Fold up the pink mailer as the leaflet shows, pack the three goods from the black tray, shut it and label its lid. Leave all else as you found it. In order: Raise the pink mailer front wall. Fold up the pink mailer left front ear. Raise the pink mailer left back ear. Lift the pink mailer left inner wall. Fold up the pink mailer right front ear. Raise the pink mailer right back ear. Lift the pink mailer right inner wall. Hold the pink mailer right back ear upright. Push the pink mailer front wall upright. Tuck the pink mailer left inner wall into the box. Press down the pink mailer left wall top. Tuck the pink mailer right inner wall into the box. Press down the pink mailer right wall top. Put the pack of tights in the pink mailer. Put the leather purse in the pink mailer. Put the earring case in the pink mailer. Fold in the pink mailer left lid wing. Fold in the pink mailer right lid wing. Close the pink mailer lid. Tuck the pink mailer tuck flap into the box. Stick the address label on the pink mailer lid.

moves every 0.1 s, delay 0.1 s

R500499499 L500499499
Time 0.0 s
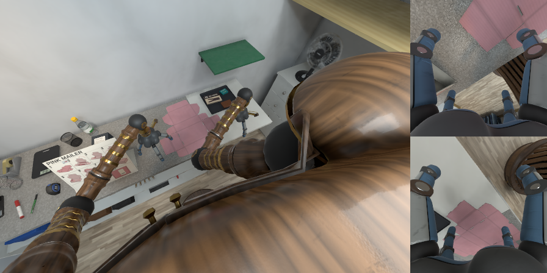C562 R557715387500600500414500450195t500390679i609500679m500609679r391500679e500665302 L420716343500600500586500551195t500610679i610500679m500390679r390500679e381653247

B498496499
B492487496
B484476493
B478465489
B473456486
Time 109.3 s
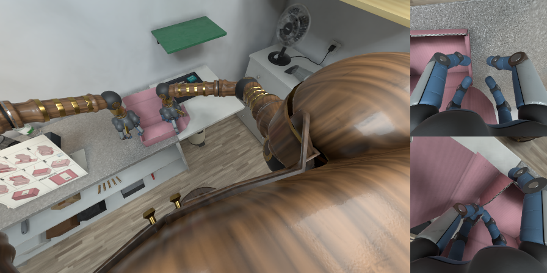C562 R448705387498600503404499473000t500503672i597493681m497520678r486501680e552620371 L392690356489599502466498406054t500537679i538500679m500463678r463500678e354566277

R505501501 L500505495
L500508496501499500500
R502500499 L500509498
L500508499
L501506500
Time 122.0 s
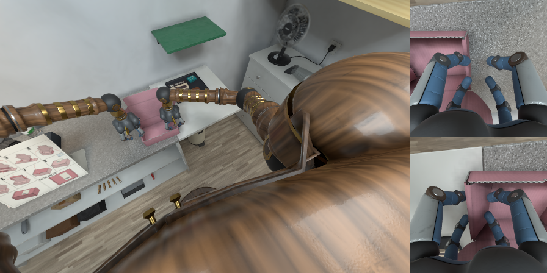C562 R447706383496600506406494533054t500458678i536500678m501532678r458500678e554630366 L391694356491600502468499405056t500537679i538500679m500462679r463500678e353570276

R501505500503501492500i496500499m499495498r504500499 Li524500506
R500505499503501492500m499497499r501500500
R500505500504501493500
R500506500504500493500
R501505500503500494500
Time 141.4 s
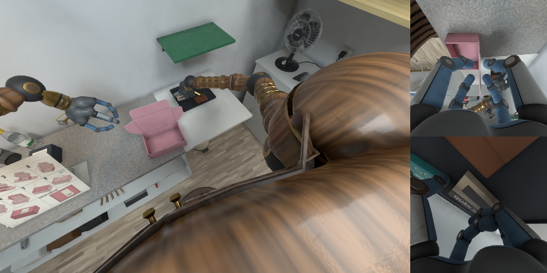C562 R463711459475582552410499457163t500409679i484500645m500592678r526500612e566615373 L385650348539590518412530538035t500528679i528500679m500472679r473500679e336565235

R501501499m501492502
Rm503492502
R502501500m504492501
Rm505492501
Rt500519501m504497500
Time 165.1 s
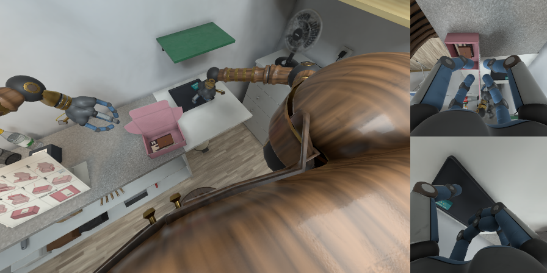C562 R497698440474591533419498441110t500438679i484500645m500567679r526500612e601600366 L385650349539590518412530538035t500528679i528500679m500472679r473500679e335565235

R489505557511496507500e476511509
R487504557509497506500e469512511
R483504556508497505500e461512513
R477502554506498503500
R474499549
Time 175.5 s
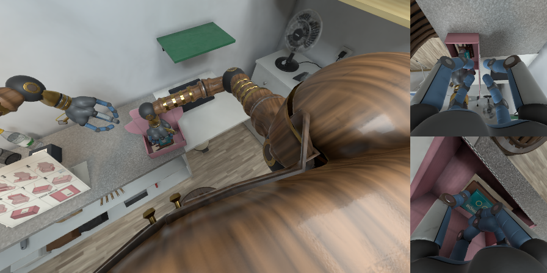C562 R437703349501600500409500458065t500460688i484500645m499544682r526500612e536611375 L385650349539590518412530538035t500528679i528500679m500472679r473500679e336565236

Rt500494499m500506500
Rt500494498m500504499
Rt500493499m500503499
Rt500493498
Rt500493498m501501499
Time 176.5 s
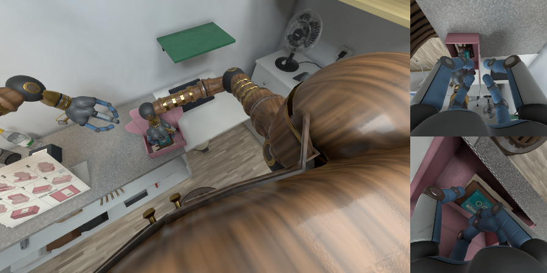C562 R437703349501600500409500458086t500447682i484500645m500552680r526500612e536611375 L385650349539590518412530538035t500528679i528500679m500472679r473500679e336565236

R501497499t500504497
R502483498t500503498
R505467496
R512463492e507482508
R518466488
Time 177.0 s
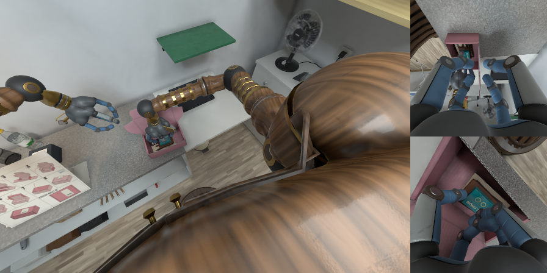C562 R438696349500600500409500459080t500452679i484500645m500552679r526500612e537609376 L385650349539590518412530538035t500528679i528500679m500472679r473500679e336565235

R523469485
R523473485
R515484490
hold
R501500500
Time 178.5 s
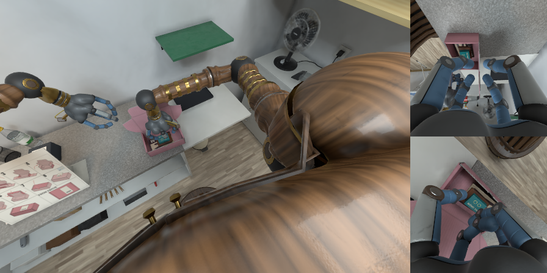C562 R445681346501600499409500458080t500453679i484500645m500552679r526500612e543602379 L382650352539590518413530538035t500528679i528500679m500472679r473500679e337567238

R493499511 L493499512e504503515 B485498500
R493499512 L493499511e504504514 B485499500
R492499512 L493498511e504503514 B485499500
R492499511 L492499511 B485498500
R493499510 L492499511 B486498500
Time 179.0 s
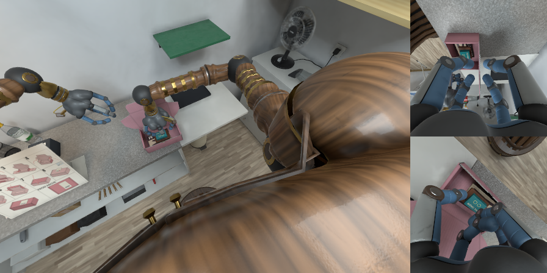C562 R439681353501600499409500458080t500453679i484500645m500552679r526500612e539601379 L377650359539590518413530538035t500528679i528500679m500472679r473500679e338567244

R494500510e494497500 L494499510 B487499500
R495500509e494497500 L496499509 B489499500
R495499507e495498500 L496500507 B490499500
R496499506 L497499506 B492499500
R498499504 L498499504 B494499500
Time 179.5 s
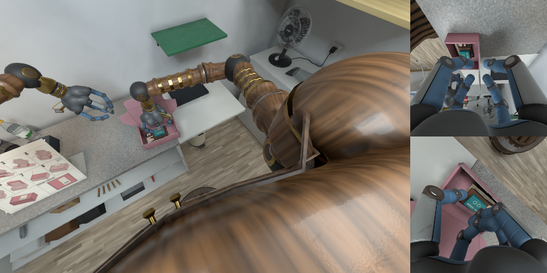C562 R435681358501600499409500458080t500453679i484500645m500552679r526500612e537599379 L373650365539590518413530538035t500528679i528500679m500472679r473500679e340569249

R499499502 L500499502
hold
hold
hold
hold
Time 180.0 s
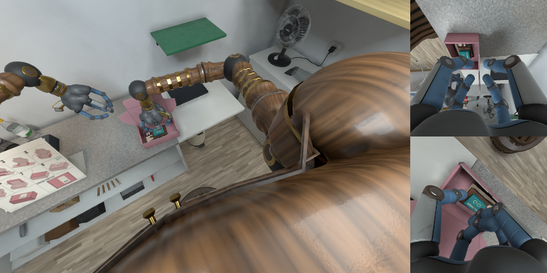C562 R434681359501600500409500458080t500453679i484500645m500552679r526500612e536599379 L372650366539590518412530538035t500528679i528500679m500472679r473500679e340569250

hold
hold
hold
hold
hold
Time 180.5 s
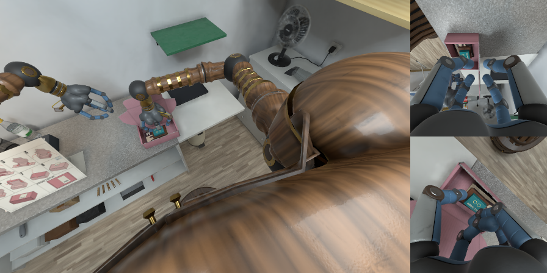C562 R434681359500600500409500458080t500453679i484500645m500552679r526500612e536599379 L372650366539590518412530538035t500528679i528500679m500472679r473500679e340569249

Le502515504
Le502526503
Le502526501
Le503525502
Le505528505
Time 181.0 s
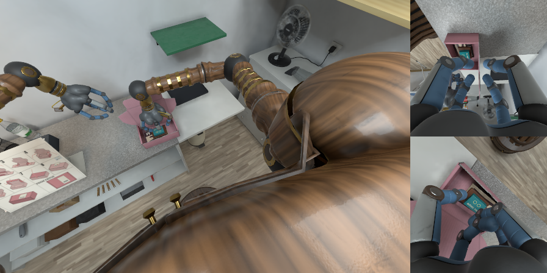C562 R434680359501600500409500458080t500453679i484500645m500552679r526500612e536599379 L372650366539590518412530538035t500528679i528500679m500472679r473500679e340579248

Le505523504
hold
hold
hold
R515491506500495503500t500506500i540500533m500494500r463500558 L503501499
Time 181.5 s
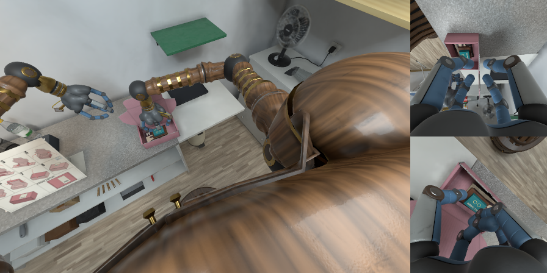C562 R434681359501600500409500458080t500453679i484500645m500552679r526500612e536599379 L372650366539590518412530538035t500528679i528500679m500472679r473500679e341585248

R528482512500489506500t500511500i544500534m500488499r447500567 L504503500
R534479515500487508500t500513500m500487499r448500558 L505503501
R534480514499488508500t500513500m500487500e549493501 L505503501
R532480514499488507500t500506500m500488500e548492499 L504504500
R530480514499487507500t500506500m500489500e546491497 L503504500
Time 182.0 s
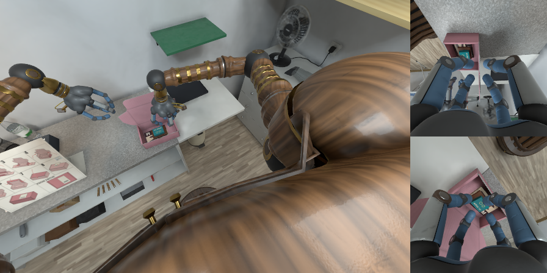C562 R448672366489599498420490441049t500469679i526500678m500537679r474500678e557596381 L373653366539590518412530538035t500528679i528500679m500472679r473500679e341586248

R527482516499487507500t500505498i494500498m500495498r505500498 L502504500
R523483519500488507500t500502500i501500501m500498500r499500501 L503504500
R517485523500488507500m500498500r499500501 L503504500500500501500
R511487526499488507500i503500501m500498501 L503504500
R504490530499488507500 L503504500
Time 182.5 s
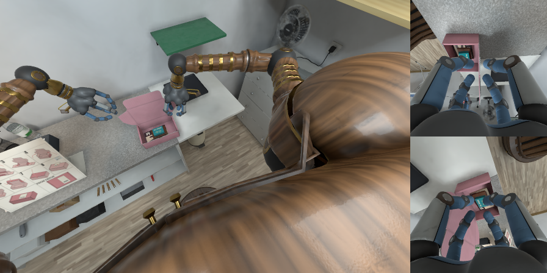C562 R460662377476597494438480424038t500472679i527500679m500529679r473500679e580593378 L374655367538591518412529538035t500528679i528500679m500472679r473500679e341587249

R498492534500488507500 L503504499
R495493536500488508500e497503500 L502503499
R493493536500487508500e494503501
R493493536500487508500e490504502
R494493533501489507500
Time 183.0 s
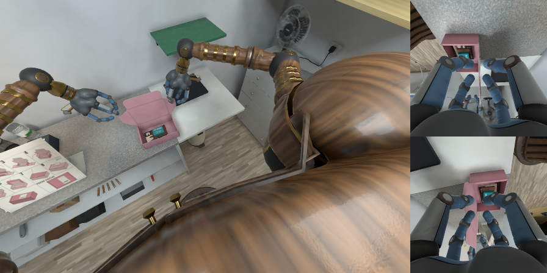C562 R457658398464592484465470411037t500472679i527500679m500528679r473500679e582595376 L375657367538591518412529538035t500528679i528500679m500472679r473500679e342589249

R497495520501494504500
hold
hold
hold
hold
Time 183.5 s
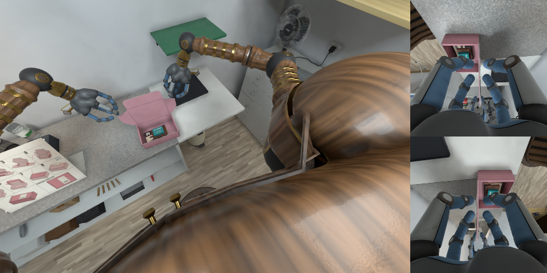C562 R456657403461591482471470409037t500472679i527500679m500528679r473500679e580595376 L375657367538591518412529538035t500528679i528500679m500472679r473500679e342589249

L500499499
L500499499
L500498498
R500499498
R500499498
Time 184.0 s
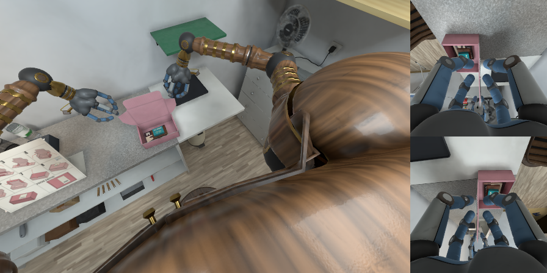C562 R456657403461591482471470409037t500472679i527500679m500528679r473500679e580595376 L375657366538591518412529538035t500528679i528500679m500472679r473500679e342588249

hold
hold
R497508497t500506500i495500500m500495500r505500500 L504508500500499500500t500495500i495500500m500505500r505500500
R493517495500501500500 L508517502499498500500
R491520494500502500500t500506500i495500500m500495500r506500500 L510521503499498500500t500495500i495500500m500505500r505500500
R492519495t500503498i496500498m500496498r504500498 L509520503500498500500t500497499i496500498m500504498r504500498e505509507
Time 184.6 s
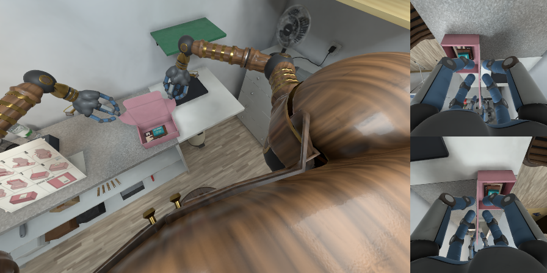C562 R454661403461591482470470409029t500476679i524500679m500525679r476500679e579598376 L377660367538591518412530536029t500524679i525500679m500475679r476500679e342591250

R493520494t500508496i489500495m500489495r511500495 L509520502t500491495i487500493m500513493r513500493
R493518495t500501500i499500500m500498500r501500500e490508500 L509518502t500498499i497500499m500503499r503500499
R496510496t500501500i499500500m500499500r502500500 L506511501t500494497i492500496m500509496r509500496
R499502498t500502499i497500498m500497498r504500498 Lt500491496i487500493m500513493r513500493
Rt500498501i502500501m500502501r497500501 Lt500489494i484500490m500516490r516500490
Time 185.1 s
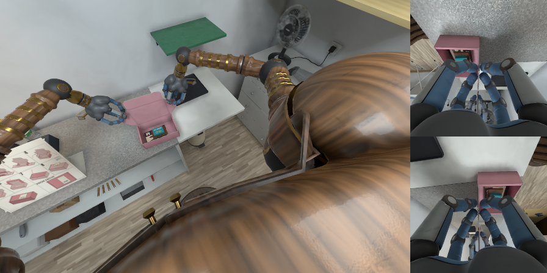C562 R450670400461591483469470410018t500481678i518500677m500519677r482500678e576602376 L381670369538591518411530535014t500518676i516500676m500484676r484500676e344595252

R500499498500501500500i503500502m500503502 Lt500495498i492500496m500509495r509499495
Lt500500501i499500500m499502499r502499499
Lt500501501m499501500r501499500
R501499499t500502501i499500501m500498501r501500501 Lt500499499i497500499m499503499r503498499
R501499499500502500500t500505500i496500500m500496500r504500500 L501499498500498500500t500492495i488501493m499512493r512498493
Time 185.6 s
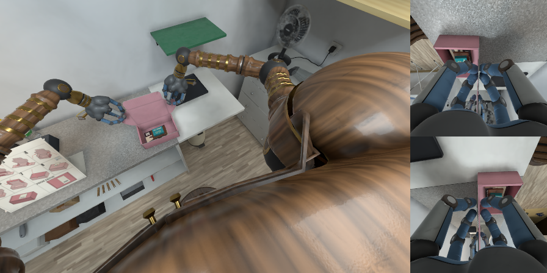C562 R450670400461591483468470410021t500480679i520500678m500520678r480500678e576602376 L381670369538591518411530535008t500515676i513500674m501487675r487501675e344595252

R501499497500505500500t500505500i495500500m500495500r505500500 L502499497500495500500t500488492i482501488m499519487r519498487
R502499493500512500500t500506500i495500500m500494500r505500500 L504499495500488500500
R503499490500520500500t500500499i495500500m500495500r505500500 L506499492500480500500
R503499487501526500500t500499500i495500500m500497500r505500500e511523488 L508498489501474500500m498517489r516498489e493499480
R502499485501530500500t500499499i494500500m500500499r506500500e505543481 L510498489501470500500e495504480
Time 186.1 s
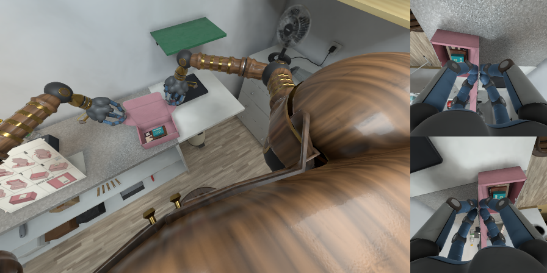C562 R451670398459591490452470418011t500484680i515500679m500515680r485500679e580604374 L382671367533591524406530518005t500513674i511500673m501488674r489501674e343596246

R500499485500532500500i494500499r501500499e498542482 L511499490500469499500m497517489e502525482
R497500486500532500500i493500499 L513500492500468499500t500489493m496517489e512548486
R495501486501532500500t500509496i490500494m497490495r510501495 L514500494500467500500e518553491
R494501484502533501500t500517491i480501486m497479488r521501488 L515501495502467500500e517541496
R493502482503533502500t500523486i471501477m498470480r530501480 L517502494504468501500
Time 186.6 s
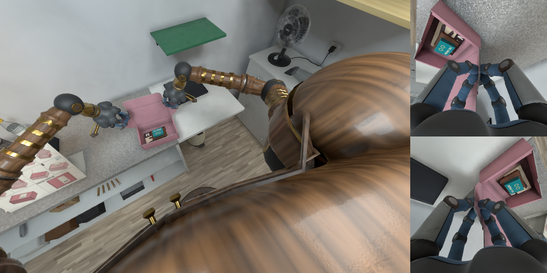C562 R450670393461591516414470458014t500481680i510499680m502514679r488499678e580621367 L387670364514591540412530462005t500513675i511500673m501489674r489501674e345611236

R493502481504533503500 L519502493505467501500
R492503482505533505500t500519488i471501479m498473482 L520503494506466501500
R492506481508531507500m498474483r527503481 L520506493509469502500
R495509480510528508500t500518489 L519508491513473503500
R499513479514521509500 L517513487517480504500r517496489
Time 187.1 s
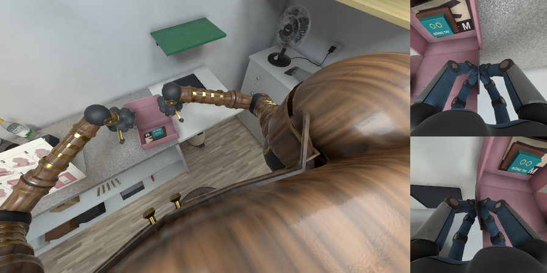C562 R447672385472585545408463512006t500485678i510499679m502510677r491498678e568636360 L394672361485585550449536422004t500513674i511500673m500489674r489502674e354629237

R502517478519513510500m498474482r527504481e502524478 L515517483520487506500e523537468
R505521479521506511500e513517481 L512519482521493508500e519531459
R506523482521502510500 L511521483521498509500e516525456
R506524484521500509500 L509523485521500510500e515520457
R506525487520499508500 L507524487520501510500
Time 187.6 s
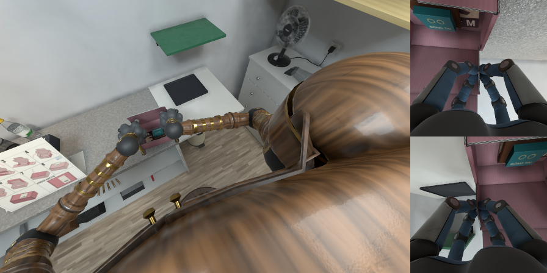C562 R449678376470559575422439516006t500485678i510499679m502511677r491498678e570648350 L400679354464560572461560430004t500513674i511499673m500489674r489501674e365647220

R506526489519499507500t500517490i472501480m499473481r527505481 L507524488519501510500i484502489r517495488
R504521491515499505500 L507519490514501508500
R502512495507500502500 L505509495507501504500
L503503499
hold
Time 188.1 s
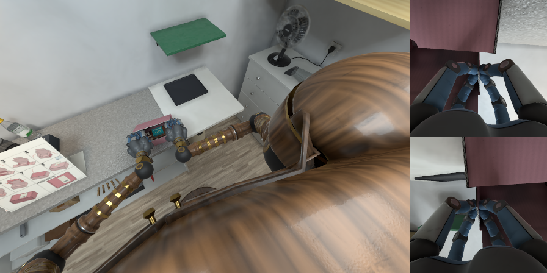C562 R451687371464530588431428497005t500486678i510499679m502511677r491498678e572651346 L402687350458531585452572450004t500513674i511500673m500489674r488502674e372653205

hold
R498502496500500499500t500515491i474501482m500475482r525504482 Lr518493489
R497502493500501499500t500507496i488500493m500488493r512503493
Rt500499500i501500500m501500500r500501500 L501500499
R499502495t500499500m500501500r499500500
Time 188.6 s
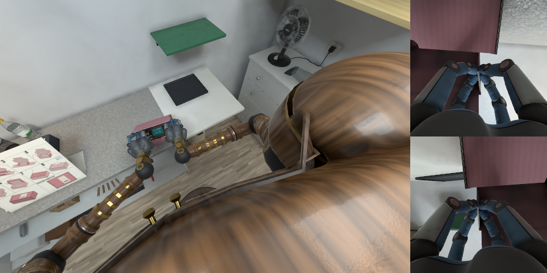C562 R450687370465530589431428497006t500486678i511500679m501511677r490498678e571652344 L402687349458531585452572450004t500513674i511499673m499489674r488502674e372653205

R502500491t500498500i501499500m501501500 Lt500490494i484503490r518492488
R505497486t500498499i501500499m500502499r500501498
R510492474t500497499i503500499m500503499r499501498 Li484504489
R517487468498500498500t500490499i512500499m500510500r489503498
R533482485490500494500t500483500i517501500m499516501r481504499
